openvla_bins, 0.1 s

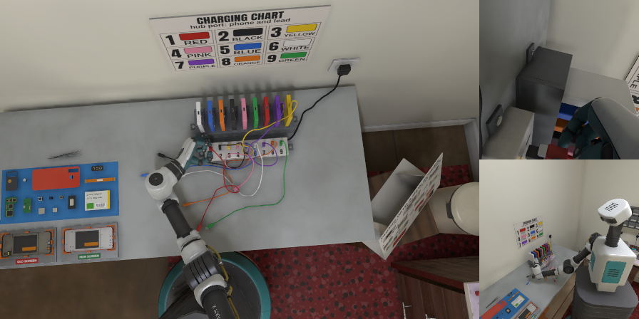R -89 -37 1223, 90 -6 44, -9 -99 5, 5, tips 18 33 106, 18 60 108, 7 45 66, -10 42 58, -22 40 53. Base. Camera 2091, -1 -17 -99

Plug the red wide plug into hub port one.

128 128 128 128 128 128 0 128 128 128 128 128 128 128 128 128 128 128 128 128 128 128 128 128 128
